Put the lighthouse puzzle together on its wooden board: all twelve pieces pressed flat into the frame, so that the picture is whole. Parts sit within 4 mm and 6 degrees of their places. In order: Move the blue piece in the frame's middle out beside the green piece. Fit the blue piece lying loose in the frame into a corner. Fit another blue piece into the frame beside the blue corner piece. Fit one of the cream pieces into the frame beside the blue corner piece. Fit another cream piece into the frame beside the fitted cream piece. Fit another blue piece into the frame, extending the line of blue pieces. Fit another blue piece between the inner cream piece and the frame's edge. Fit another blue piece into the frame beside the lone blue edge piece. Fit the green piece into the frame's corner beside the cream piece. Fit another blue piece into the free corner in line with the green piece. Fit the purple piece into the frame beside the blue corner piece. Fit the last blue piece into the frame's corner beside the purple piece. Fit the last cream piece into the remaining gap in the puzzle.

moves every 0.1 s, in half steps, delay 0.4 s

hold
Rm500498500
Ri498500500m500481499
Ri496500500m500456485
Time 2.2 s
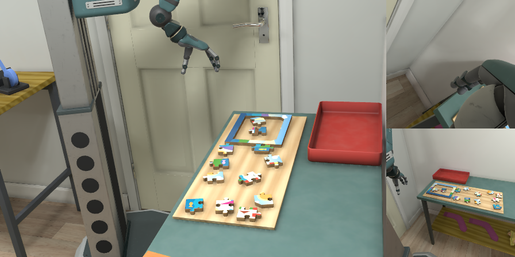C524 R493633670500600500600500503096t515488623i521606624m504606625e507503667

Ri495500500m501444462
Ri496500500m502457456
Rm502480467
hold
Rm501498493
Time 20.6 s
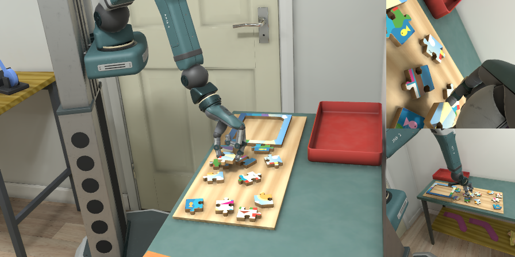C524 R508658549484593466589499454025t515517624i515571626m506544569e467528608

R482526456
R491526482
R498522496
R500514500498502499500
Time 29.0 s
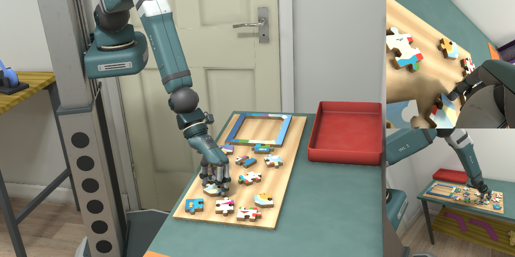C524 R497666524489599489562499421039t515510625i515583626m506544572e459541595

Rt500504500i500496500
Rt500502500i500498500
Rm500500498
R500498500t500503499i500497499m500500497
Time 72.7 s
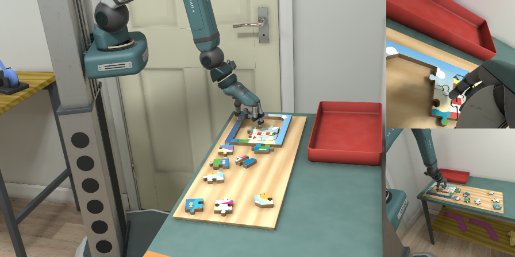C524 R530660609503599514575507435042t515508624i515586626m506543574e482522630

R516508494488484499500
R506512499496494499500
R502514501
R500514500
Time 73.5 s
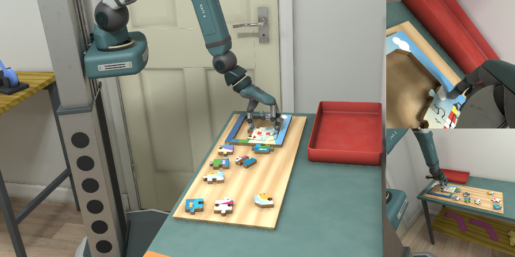C524 R540663603497599488594499466042t515508624i515586626m506543574e486528630

R500484500
hold
hold
hold
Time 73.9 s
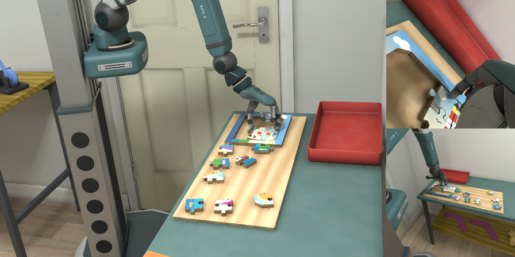C524 R540663603497599488594499466042t516508624i515586626m506543574e486528630

R491498489499506494500
R480494472498512489500
R463488448497524479500
R450484427496534471500
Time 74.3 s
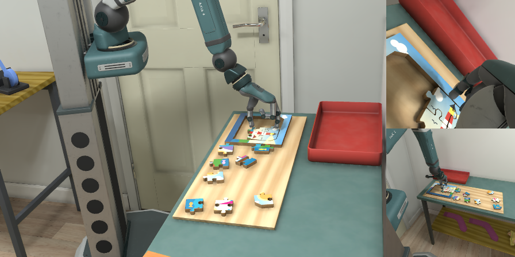C524 R540661603497599488594498466042t516508624i515586626m506543574e485527631

R437482414496540466500
R431484405496542466500
R432488401500542471500
R432494398506542477500
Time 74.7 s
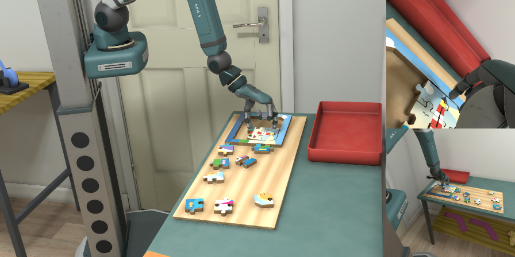C524 R537660598504599487590491458042t516508624i515586626m506543574e483526628

R433500396511542483500
R433506396517540490500
R434510397522540496500
R434514397527540499500
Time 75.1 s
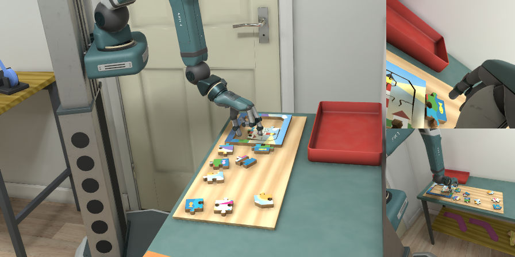C524 R524656579522596482570472434042t516508624i515586626m506543574e477528617

R438516400530538501500
R444518409530534501500
R455514431525526502500
R468508454517516504500
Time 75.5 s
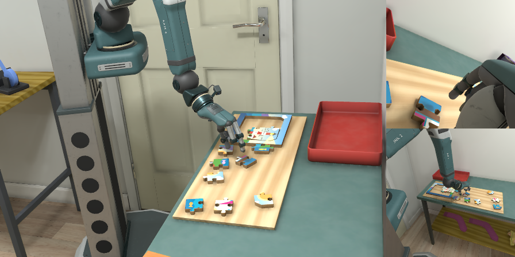C524 R512657559526596486545475414042t516508624i515586626m506543574e468530607

R482502476508508503500
hold
hold
hold
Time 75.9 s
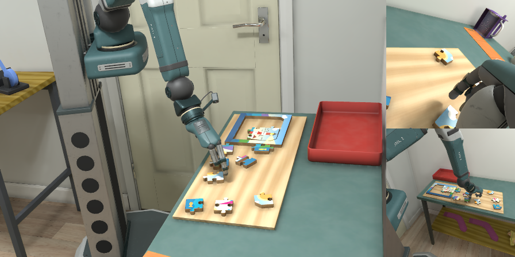C524 R501661542524597501523495403042t516508624i515586626m506543574e461532601

R499510502t499504500i500497500
R499520502
R500524500t500504500i501497500
R500518500t500504500i500496500
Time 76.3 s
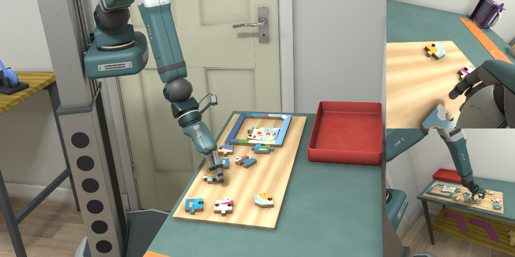C524 R499661539523597503520499402042t516508624i515586626m506543574e459532599

R500510500i500496500
R500504500t500503500i500496500
Rt500503500i500495500
R500500500499502497500t500504500i500495500
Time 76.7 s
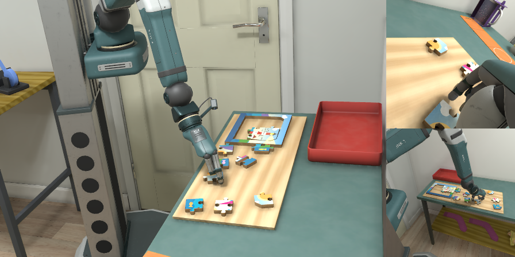C524 R499665539523597503520499402037t515512624i515583626m506543574e460535598

R498500499501510491500i500494500
R496502499502520482500t500504500i500494500
R493504500502534468500t500504500i500494500
R492504502500544457500t501501500i500498500
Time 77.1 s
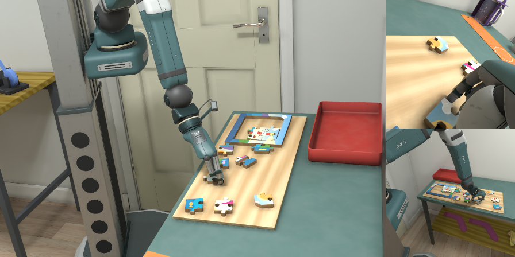C524 R499666539523597503520499402031t515515624i515578626m506543574e460536598

R492506502499540458500t502503500i500496499m500500499
R492506502499528470500m500500497
R496504499498514484500t501505499i501494499
Rm500500497
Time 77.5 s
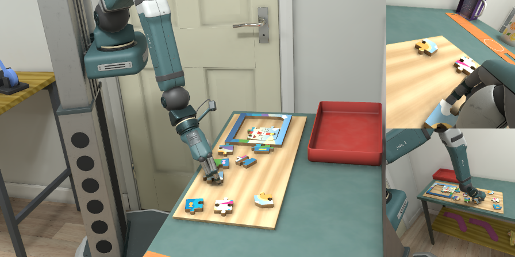C524 R499666539535594500506498400026t514517625i515573626m506543574e460537597

R500502500
hold
R500500500t500504500i500497500
Rt500501500i500499500
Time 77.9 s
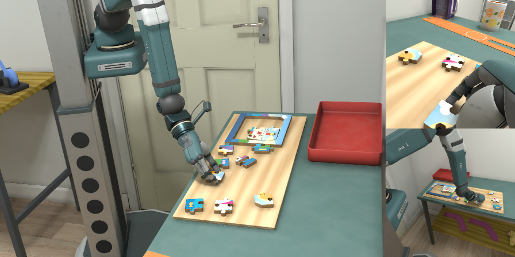C524 R498666539554584491485499401026t515517624i515572626m507543571e460540595

R500498500t500499500i500501500
R500494500t500496500i500503500
R500490500t500494500i500505500
R500484500501498503500t500483500i500518500m500500502
R501480498500492510500t500487500i500517500m500500503
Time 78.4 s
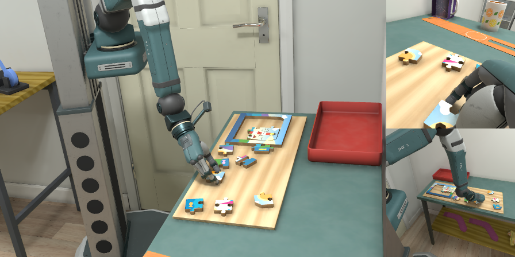C524 R498666539554584491485499401026t515517624i515573626m507543570e460540595

R503480499500480524500t500491500i500513499m500500503
R506486499499466538500m500500502
R506490499496452548500
R507494500493440553500m500500501
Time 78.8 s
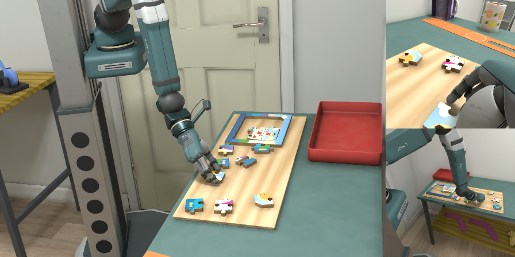C524 R498664539553584491486499401036t515510625i515579626m507543570e459538596

R506494502487434554500
R505498506482432551500
R504500508476430546500
R503500509470430545500
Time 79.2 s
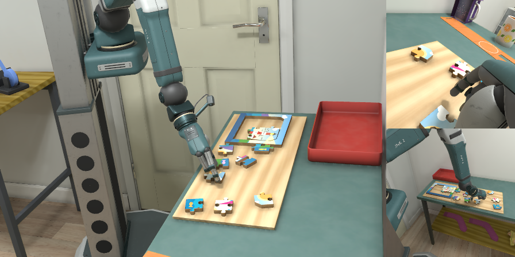C524 R498662539533594500508497400052t515501624i515592625m507543573e459533599

R502502511465432541500
R501504513458434537500
R500506514453440533500
R498506513451446530500
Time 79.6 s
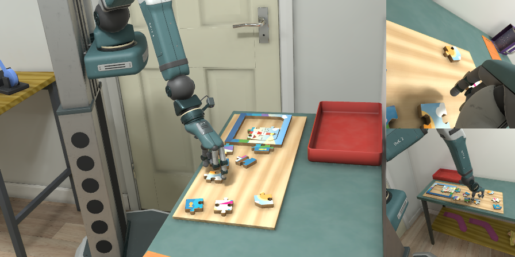C524 R498661540497600495554497416052t515501624i515592625m507543574e460532601

R498504511459462521500
R497504508471476514500
R498502503486488507500
hold
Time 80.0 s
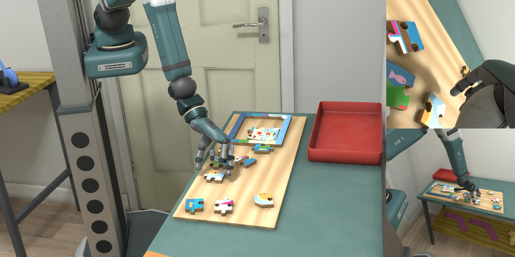C524 R497661541481590461587497451052t515501624i515592625m507543574e463532602

hold
R500510500500500500500t500505500i500494500
R502518501
R502522501i500494500
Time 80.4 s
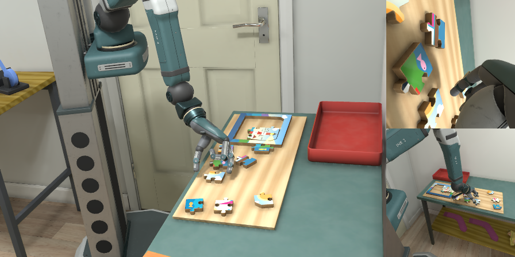C524 R497662541481577439595499470052t515501624i515592625m507543574e464535601

R502518501t500504500i500494500
R500512500t500504500i500494500
Rt500504500i500494500
R500500500t500504500i500494500
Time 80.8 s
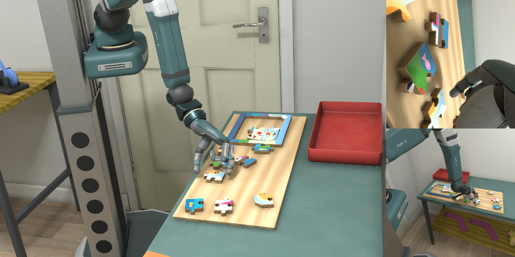C524 R497663542481577439595499470046t515504625i515588625m507543574e465536600

Rt500504500i500495500
R501498498511508495500t500504500i500495500
R501496496524520490500t500501500i500499500
R500494493541538479500t500502500i500498500m500500498
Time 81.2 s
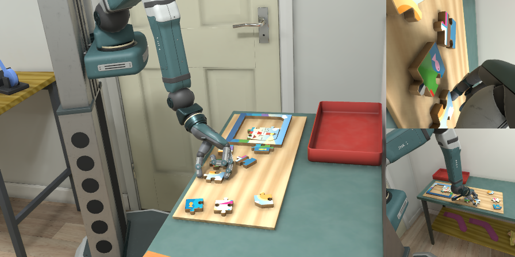C524 R497666541482577439595499470039t515508624i515581625m507543574e466539599

R500496493551554472500t500503500i500497500m500500497
R500496493552564466500t502503500
R500496493546566464500i500496500m500500498
R499498494533556469500
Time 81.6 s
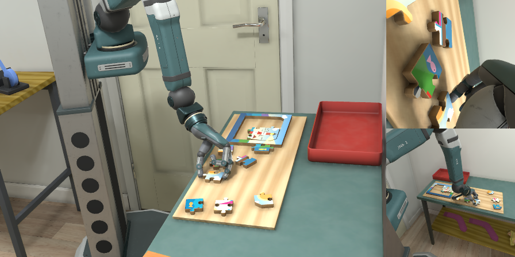C524 R497666541481582446593498464035t515510625i515578625m507543574e465537600

R498498496520540477500
R498500499509522487500
Rt500504500m500501499
hold
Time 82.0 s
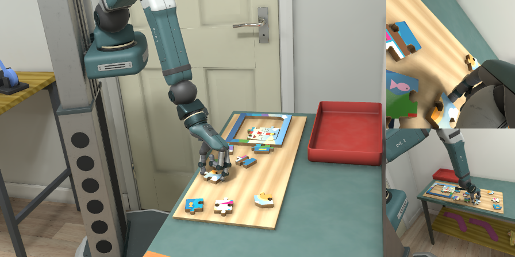C524 R497666541487598485570498429035t514510624i515578625m507543571e462534600

hold
Rt500502500i500498500
R500498500t500499500i500499500m500499501
Rt500498500i500502500
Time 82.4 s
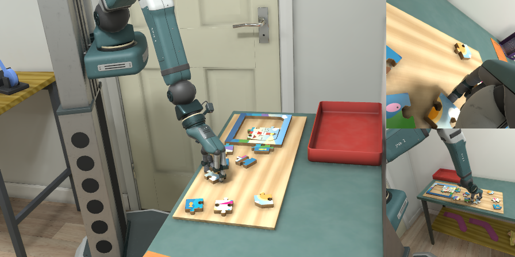C524 R497666541497600496555498416035t516510625i515578626m507543570e461534599

Rt500497500i500503500
hold
Rt500499500i500505500
Rt500502500m500500502
Rm500500503
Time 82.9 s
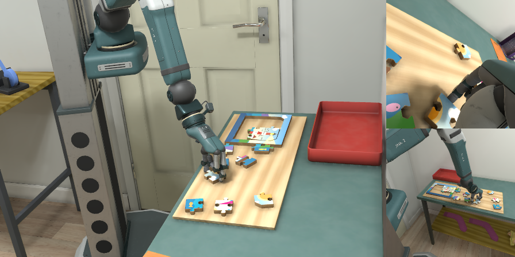C524 R497666541497600496555498417036t516509625i515578626m507544570e461534599

hold
hold
Rt500504500i501496500m500501501
hold
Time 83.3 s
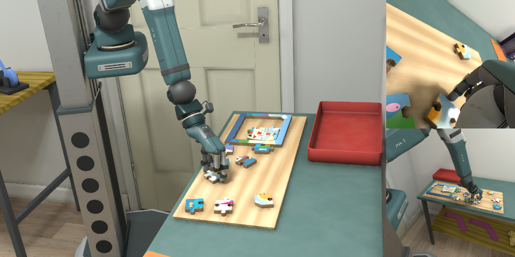C524 R497666541496600496555498417040t516508625i515583626m507543571e461534599

R500502500t499504500i500495500
Rt500504500i500495500
Rt500501500i500498500
Rt500502500i500498500m500500498
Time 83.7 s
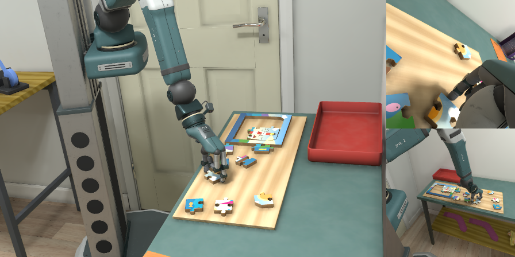C524 R497666541496600496555498417037t515511625i515582626m507543574e461534599

Rm500500497
R499496502t500503500i500496500m500500497
R499490502m500500497
R500482500t500504500
R504474505498500499500
R514472522493496496500
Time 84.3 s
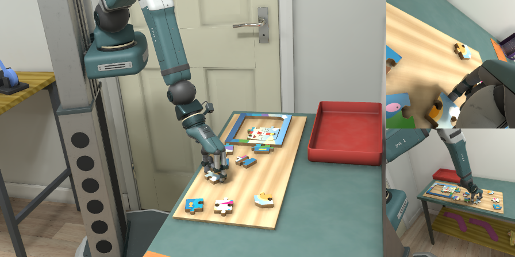C524 R497666541497600495555498417035t515512625i515580626m507544572e461534599

R527474542486490493500
R543478568479484488500
R555482586477480484500
R565484597478478483500
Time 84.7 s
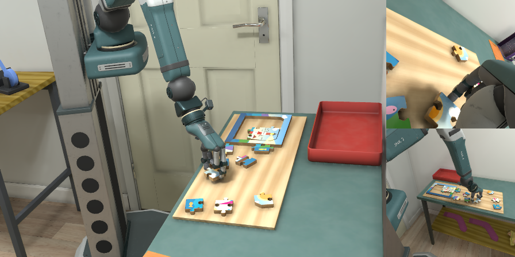C524 R498662542497600495555498417035t515512625i515580626m507544570e461532601

R567486601480476484500
R568490599485474487500
R570496600491474492500
R571500599498474496500
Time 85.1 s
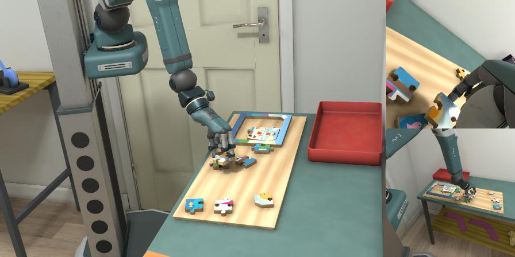C524 R506658553506598482562483424034t515512625i515580626m507544570e465528607

R573502598503474502500
R573506598508474510500
R575510597512474515500
R576514595514474522500
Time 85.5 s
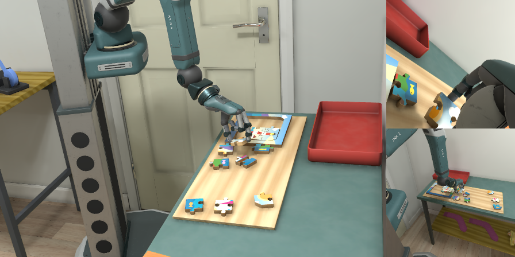C524 R519655573518595473572469438034t515512625i515580626m507544570e474528614

R572518593516474526500
R565520583515478525500
R552520566513482521500
R534516542507490514500
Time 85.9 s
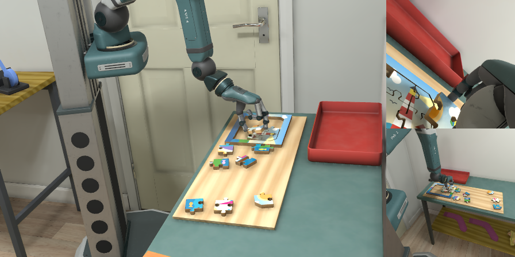C524 R534657593517597481584475452034t515512625i515580626m507544570e482527625

R518510524504494508500
hold
hold
hold
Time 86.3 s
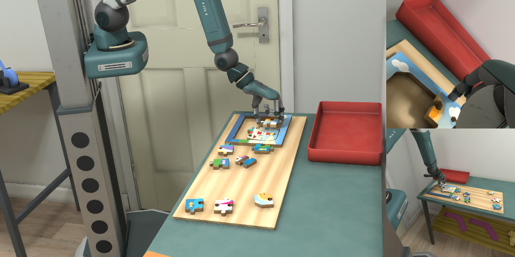C524 R546661609502600492593495464034t515512625i515580626m507544570e488527634

R502502501501502498500
R501506503
R501508503
R499506502
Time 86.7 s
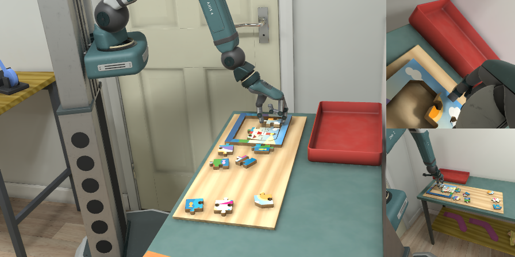C524 R548662612499600494594499467034t515512625i515580626m507544570e489528635

R500504500
hold
hold
R500502500t500502500i500498500
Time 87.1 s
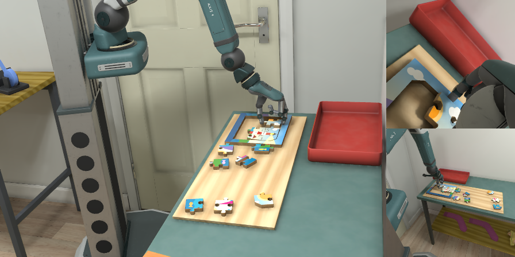C524 R548663612500600494594498466034t515512625i515580626m507544570e490529635

R500500500t500501500i500501500
Rt500498500i500502500
R500496500t500496500i500505500
R500486500t500489500i500512500m500500501
R496478499501500503500t500491500m500500503
R476478503503502507500t500494500i500506500m500500504
R456484504507502512500
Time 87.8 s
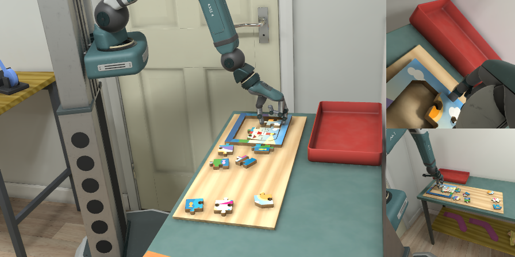C524 R548663612500600494594498466036t515512625i515581626m507544570e490529635

R452494506505504513500
R463500504505502511500
R480512501m500500501
R493518500
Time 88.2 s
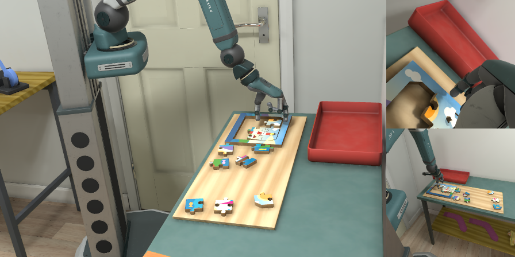C524 R546660613498600495594500466050t515502625i515592626m507544572e487526636

R498520499
R500520500
Ri501499500
hold
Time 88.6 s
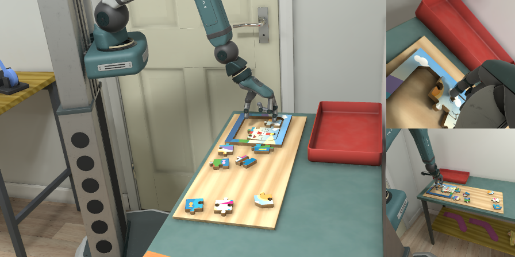C524 R538660614491600498593508464051t515502625i515591626m507544574e485523635

R498498499502500504500i502499500
R497486501
R500486500
hold
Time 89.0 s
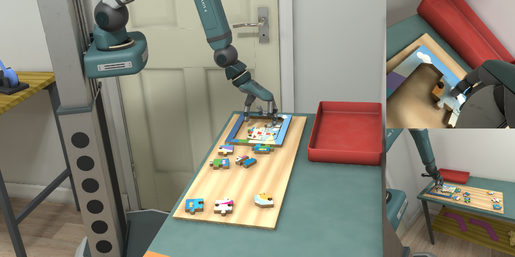C524 R539662614492600498593506464051t515502625i514592626m507544574e487525635

R500498500
Ri499500500
R500498500
R503494502
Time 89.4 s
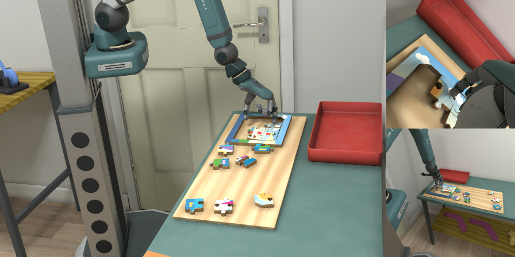C524 R538661614491600498593508464051t515502625i516591626m507544574e485524635

R507490504
R505502503500498500500
R502516501
R500524500
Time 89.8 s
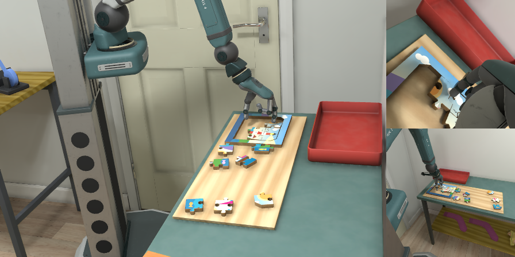C524 R538660614490600498593508464051t515502625i515591626m507544574e485523635

R500522500
R500514500
R497510501i501501500
R498498499
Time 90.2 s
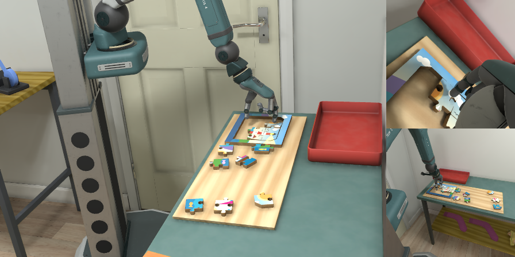C524 R539660614490600498593508465051t515502625i515591625m507544574e486524636

R498486499
R500484500
hold
hold
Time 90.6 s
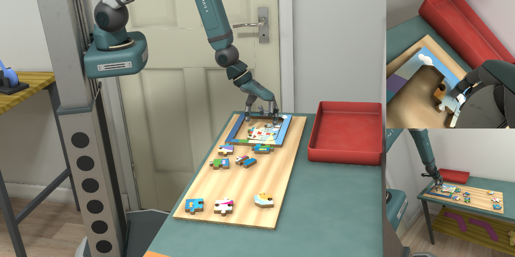C524 R539662614492600498593507465050t515502625i514590625m507544574e487526635

hold
R498492499
R498490499
R500502500
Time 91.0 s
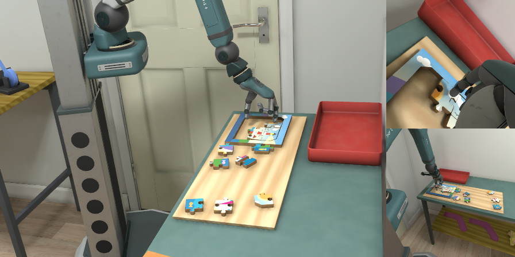C524 R539660615491600498593508465051t515502625i515591625m507544574e486524636

R500518500
R500524500
R500522500
R500514500
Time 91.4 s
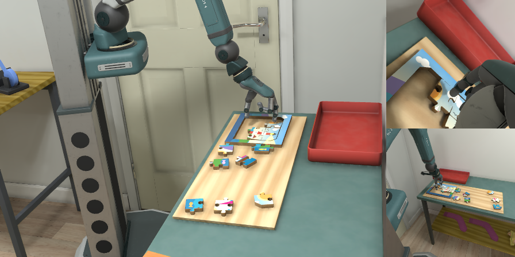C524 R539659614490600498593508465051t515502625i515591625m507544574e485523636

R497510501i500501500
R498498499
R498484499
R500482500
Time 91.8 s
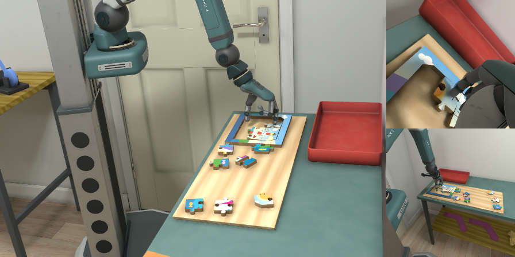C524 R539662614491600498593508465050t515502625i515590625m507544574e487525635

hold
hold
hold
R498494499
